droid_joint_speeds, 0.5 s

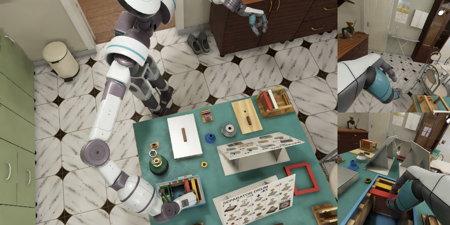R joints 89 89 -112 76 156 -49 -73, 495 -678 122, -5 32 -95, 88 46 11, 0, tips 31 43 154, 31 78 158, 8 43 95. L joints 14 71 -5 130 34 -61 107, 621 372 340, 50 -49 -71, -71 -70 -2, 6, tips 29 -36 154, 30 -81 155, 7 -43 95. Torso joints 557. Base. Camera 538 -828 1661, -19 35 -92, 94 33 -7

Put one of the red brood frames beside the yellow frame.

[0.00, 0.00, 0.00, 0.00, -0.01, 0.00, 0.01, 0.90, 0.000, -0.022, 0.005, -0.004, 0.026, 0.003, 0.000, 0.000, 0.000, 0.01, 0.00, 0.00, 0.00, 0.00, 0.00, 0.00, 0.95, 0.000, 0.000, 0.000, 0.000, 0.000, 0.000, 0.000, 0.000, 0.000, 0.000, 0.000, 0.000, 0.000]
